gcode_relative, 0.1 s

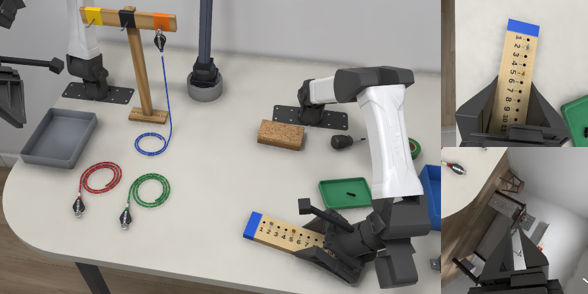R 418 -257 239, 78 44 -44, 5 65 76, 16. L 447 292 14, -12 -52 -84, -98 22 0, 60. Camera 895 204 767, -66 -12 -74, -17 99 0

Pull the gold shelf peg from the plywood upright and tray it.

T1 G91 G1 X4.4 Y2.8 Z5.3 A-2.2 B-1.7 C2.9 S16.2
T2 G91 G1 X0.0 Y0.0 Z0.0 A0.0 B0.0 C0.0 S49.7
